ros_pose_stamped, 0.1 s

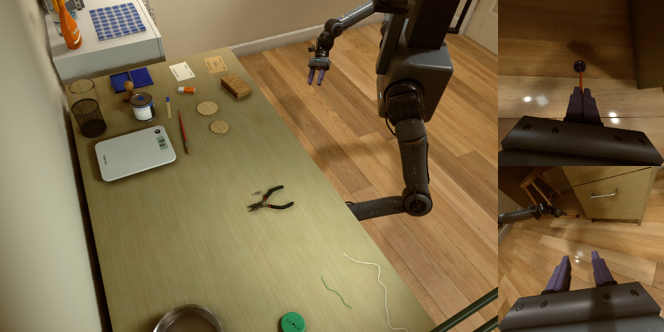R 339 -274 480, 12 81 -57, 89 -34 -30, 40. L 351 455 155, 49 25 -84, 44 -90 0, 6. Base. Camera 370 1296 1611, 12 -65 -75, -98 -18 0
right_pose: {position: {x: 0.3393, y: -0.2741, z: 0.4800}, orientation: {x: -0.768, y: -0.445, z: -0.285, w: 0.363}}
right_gripper: {position: 0.0396}
left_pose: {position: {x: 0.3506, y: 0.4546, z: 0.1555}, orientation: {x: -0.933, y: -0.217, z: -0.279, w: 0.067}}
left_gripper: {position: 0.0058}
base: {forward: 0.0000, left: 0.0000, turn_left: 0.000}

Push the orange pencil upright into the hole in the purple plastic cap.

right_pose: {position: {x: 0.3386, y: -0.2737, z: 0.4796}, orientation: {x: -0.768, y: -0.444, z: -0.285, w: 0.363}}
left_pose: {position: {x: 0.3130, y: 0.4287, z: 0.1587}, orientation: {x: -0.943, y: -0.193, z: -0.263, w: 0.056}}
left_gripper: {position: 0.0001}
base: {forward: -0.0001, left: 0.0000, turn_left: 0.000}
